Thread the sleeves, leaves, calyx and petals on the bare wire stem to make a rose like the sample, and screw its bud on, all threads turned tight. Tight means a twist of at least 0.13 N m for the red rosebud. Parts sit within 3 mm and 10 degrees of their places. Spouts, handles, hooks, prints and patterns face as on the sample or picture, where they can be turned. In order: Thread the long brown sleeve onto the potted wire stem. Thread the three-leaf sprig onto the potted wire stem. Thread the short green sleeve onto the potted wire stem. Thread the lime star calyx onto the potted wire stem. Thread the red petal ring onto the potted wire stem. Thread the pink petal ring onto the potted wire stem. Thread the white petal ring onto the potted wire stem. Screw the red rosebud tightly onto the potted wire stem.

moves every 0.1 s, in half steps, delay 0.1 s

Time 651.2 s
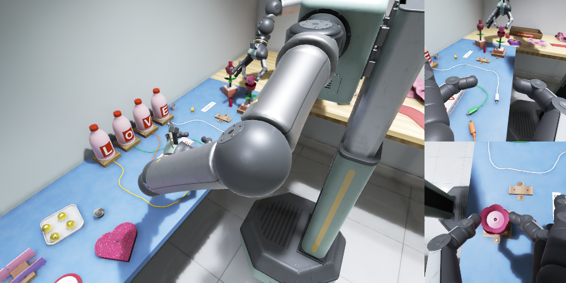C541 R539630516470577444412501548038t500470645i523586642m500526647r477585642e634561570 L480624403539514591592501461047t500533629i523404635m500469631r477397629e511556309

R502506500
R502510500
R502514500
R502516500
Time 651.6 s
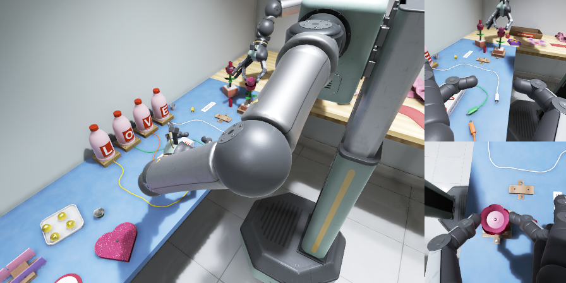C541 R539633516470577444412501548038t500470645i523586642m500526647r477585642e634562570 L480624403539514591592501461047t500533629i523404635m500469631r477397629e511556309

R502516500
R502510500
hold
hold
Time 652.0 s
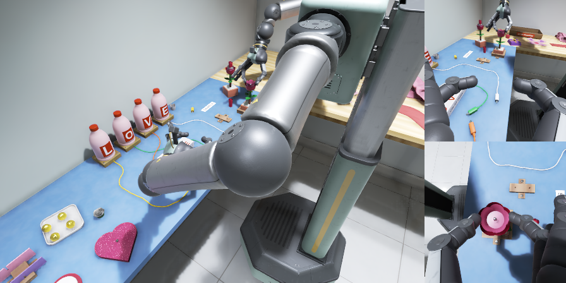C541 R539635516470577444412501548038t500470645i523586642m500526647r477585642e633563570 L480624403539514591592501461047t500533629i523404635m500469631r477397629e511556309

Rt500505499m500494499
R502498500500498500500t500502500m500498500
Rt500499500m500501500
R502496500
R500486500502502500500t500499500
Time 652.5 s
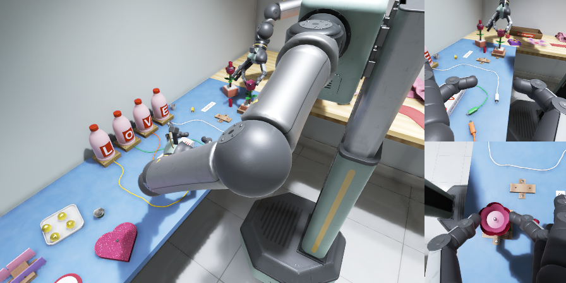C541 R539635516471578444412501547039t500470645i523586642m500527647r477585642e633563570 L480624403539514591592501461047t500533629i523404635m500469631r477397629e511556309

R494474501502506500500t500499500m500501500
R469474502503514497500t500496500m500503500
R441482504505520495500i500505496m500505500r500506496
R419496506506526492500t500498500i500510493r500511493
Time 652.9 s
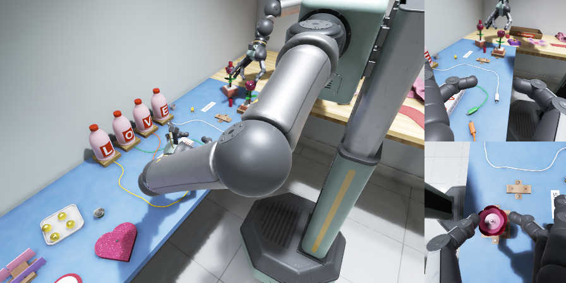C541 R536631516469579447415501552042t500468645i523586642m500528647r477585642e631563571 L480624403539514591592501461047t500533629i523404635m500469631r477397629e511556309

R411508506508532492500i500511492r500512492
R411514506509536494500i500511492r500511492
R415516507507536496500i500508494e421518497
R421518505508536498500r500505496e426518494
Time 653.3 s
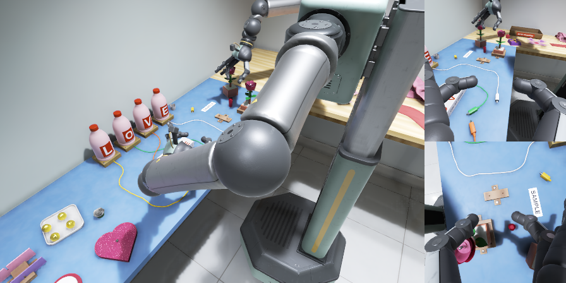C541 R517633518463583459428503570048t500466645i523597634m500532647r477596635e614568572 L480624403539514591592500461047t500533629i523404635m500469631r477397629e511556309

R425520504506534499500i500503498r500504496e430518491
R433520504506532499500e437524487
R439518505504528501500r500503497e448562474
R441518504505528503500i500501499r500503498e453612452
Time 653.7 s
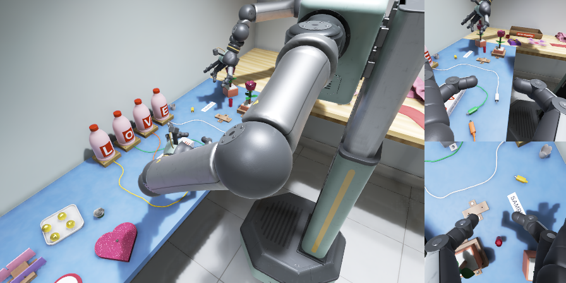C541 R500637520456586473448501585048t500466645i523602630m500532647r477600632e599572570 L480624403539514591592501461047t500533629i523404635m500469631r477397629e511556309

R438524507505532503500e449638428
R432526509503536503500r500503497e446626417
R430528507503538505500e448594422
R430530507504536507500e456558439
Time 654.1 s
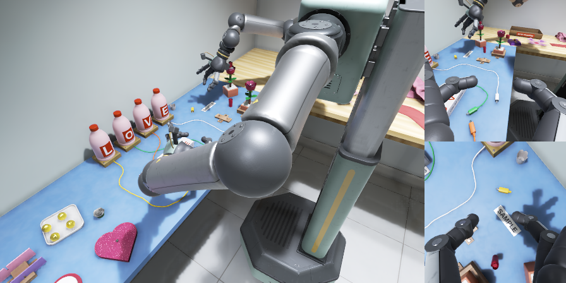C541 R487641521451586484466498594048t500466645i523602629m500532647r477601630e588597556 L480624403539514591592501461047t500533629i523404635m500469631r477397629e511556309

R428530508502536510500e461538452
R426528508502536510500e466538447
R426532508501534512500e471550433
R424534509501534514500e480552431
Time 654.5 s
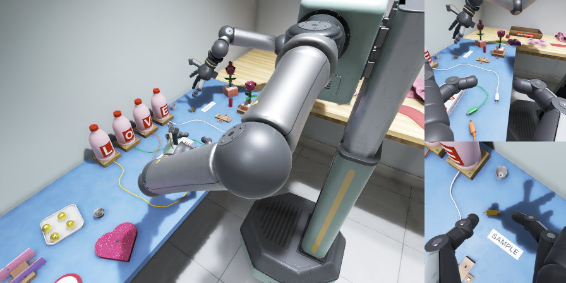C541 R469649522444583501496496600048t500466645i523602629m500532647r477603629e579607544 L480624403539514591592501461047t500533629i523404635m500469631r477397629e511556309

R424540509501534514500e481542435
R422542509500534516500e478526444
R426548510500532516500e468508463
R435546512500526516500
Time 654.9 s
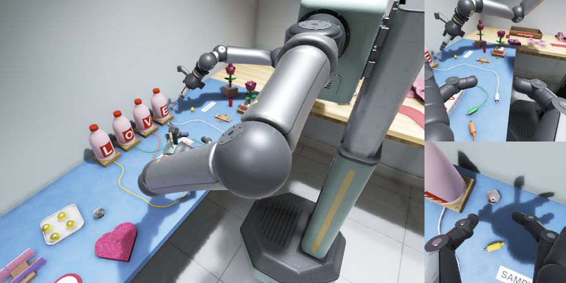C541 R452658524439578515521498598048t500466645i523602629m500532647r477603629e574616530 L480624403539514591592501461047t500533629i523404635m500469631r477397629e511556309

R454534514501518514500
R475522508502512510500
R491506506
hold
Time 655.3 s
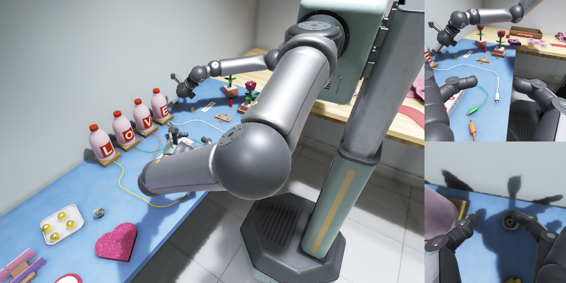C541 R442667526436573524536500593048t500466645i523602629m500532647r477603629e568615526 L480624403539514591592500461047t500533629i523404635m500469631r477397629e511556308

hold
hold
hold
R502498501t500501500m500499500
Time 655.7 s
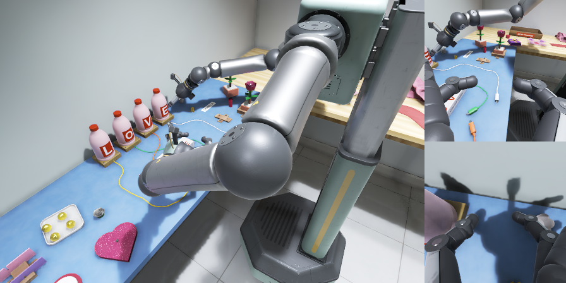C541 R441666526436572525536500593048t500466645i523602629m500532647r477603629e568615526 L480624403539514591592501461047t500533629i523404635m500469631r477397629e511556308

R509496510t500504500m500496500
R517492520500504500500t500504499i500499501m500494499r500498502
R528490538500508500500t500502500i500501500m500499500r500500501
R536488553500510500500t500502499m500498499e526500522
